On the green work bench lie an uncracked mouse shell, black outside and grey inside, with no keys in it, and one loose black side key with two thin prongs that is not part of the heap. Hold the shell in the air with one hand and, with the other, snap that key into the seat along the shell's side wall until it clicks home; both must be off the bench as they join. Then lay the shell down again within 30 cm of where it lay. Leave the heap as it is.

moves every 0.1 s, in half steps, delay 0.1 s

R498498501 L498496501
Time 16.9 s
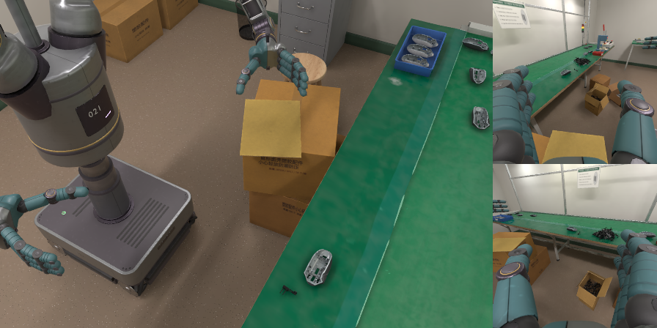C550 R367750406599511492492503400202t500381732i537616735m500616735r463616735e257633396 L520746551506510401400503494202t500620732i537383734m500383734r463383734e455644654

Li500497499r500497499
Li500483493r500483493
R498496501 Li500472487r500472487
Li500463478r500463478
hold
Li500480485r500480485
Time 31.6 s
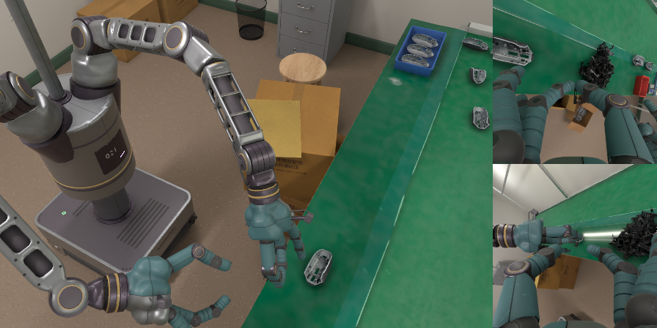C550 R478747359588540525493562422059t500455732i537664706m500542735r463664706e333649403 L516773378515582444471450418000t500515732i537376732m500489734r463363728e452679524

R510500506 L473462496478488532500e535538541
R509500504 L473464496478488532500e535544541
R507500505 L475464495478490532500
R507500505 L473464496478490532500
R505498504 L473466496477490530500e529544534
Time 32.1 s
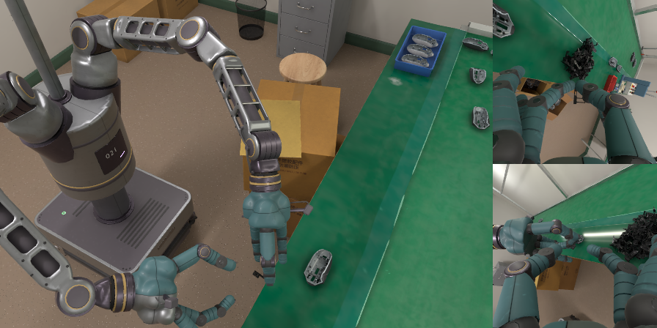C550 R481748360588540525493562422059t500455732i537664706m500542735r463664706e335651402 L509764375502573432496432427000t500515732i537376732m500489734r463363728e460683535

R505498504 L476470497482490525500e526546532
R504498503 L481476498485494519500e520544521
R504498503 L487482498489496513500e510528511
R501498502 L494492501493500508500
hold
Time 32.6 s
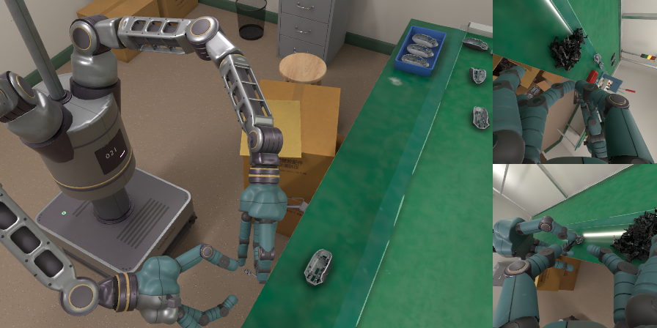C550 R483749360588540524493562422059t500455732i537664706m500542735r463664706e336651402 L503757373495563422516424437000t500515732i537376732m500489734r463363728e465688544

hold
hold
hold
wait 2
L496496502
hold
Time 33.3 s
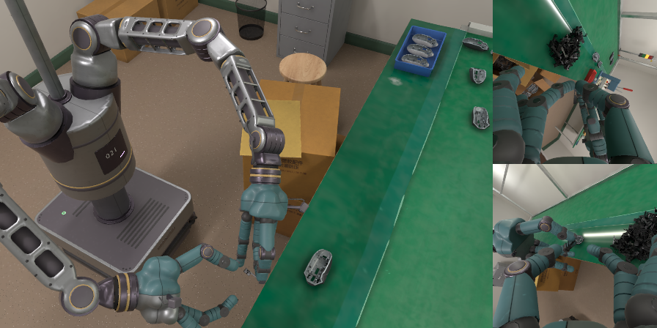C550 R483749360588540524493562422059t500455732i537664706m500542735r463664706e336651402 L503757373493562422517423438000t500515732i537376732m500489734r463363728e465689544

hold
L499496503
hold
R502496504499502498500
R513506511498506496500
R525516518497510495500
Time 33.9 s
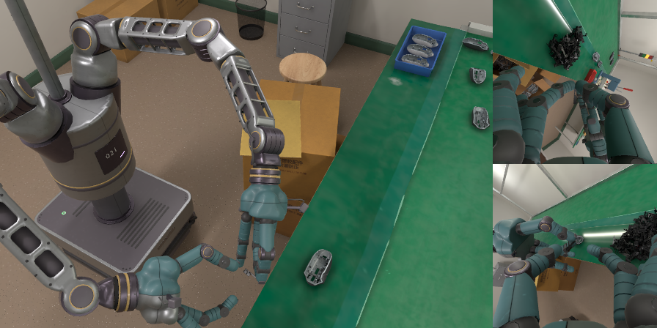C550 R483749360588540524493562422059t500455732i537664706m500542735r463664706e336651402 L503757373493562422517423438000t500515732i537376732m500489734r463363728e465689544

R534522523497510495500
R534518518498508496500
R530512514
R523506510
R514500506
